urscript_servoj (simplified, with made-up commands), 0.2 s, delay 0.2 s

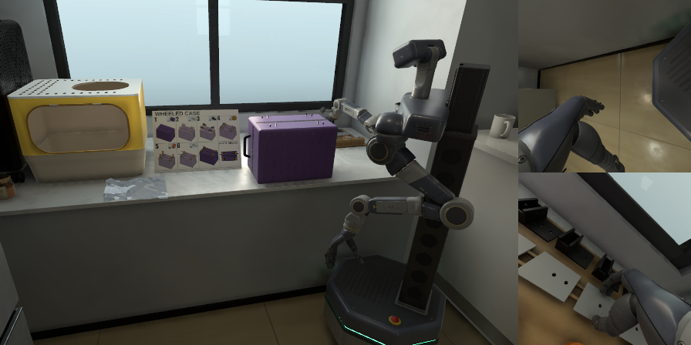R joints 49 73 -33 24 26 -57 9, 599 -665 711, 0 0 -100, 73 -69 0, 43, tips 15 18 125, 24 74 125, 6 77 126, -10 41 57, -22 41 52. L joints -13 -57 17 129 0 -63 -1, 128 305 540, -44 26 -86, -90 -4 44, 96, tips 15 12 123, 21 -106 124, 4 -106 125, -13 -107 122, -28 -104 102. Torso joints 364. Base. Camera -120 1413 1392, 46 -79 -41, -86 -51 3
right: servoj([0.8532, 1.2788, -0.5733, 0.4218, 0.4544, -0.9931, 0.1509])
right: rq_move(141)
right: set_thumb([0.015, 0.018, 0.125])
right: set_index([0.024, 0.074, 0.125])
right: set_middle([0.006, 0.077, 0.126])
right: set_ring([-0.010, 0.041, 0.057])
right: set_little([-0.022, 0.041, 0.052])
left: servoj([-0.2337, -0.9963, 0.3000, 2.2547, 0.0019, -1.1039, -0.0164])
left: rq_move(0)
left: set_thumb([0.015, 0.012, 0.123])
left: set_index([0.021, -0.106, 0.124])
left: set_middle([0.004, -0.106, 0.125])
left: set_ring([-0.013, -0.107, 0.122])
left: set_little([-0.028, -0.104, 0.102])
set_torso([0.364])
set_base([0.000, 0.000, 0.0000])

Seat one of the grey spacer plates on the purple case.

right: servoj([0.8577, 1.3092, -0.5654, 0.4478, 0.4537, -1.0470, 0.1531])
right: rq_move(180)
right: set_thumb([0.016, 0.028, 0.123])
right: set_index([0.023, 0.070, 0.125])
right: set_middle([0.006, 0.070, 0.124])
right: set_ring([-0.011, 0.043, 0.056])
right: set_little([-0.022, 0.042, 0.051])
set_base([0.000, 0.000, 0.0004])
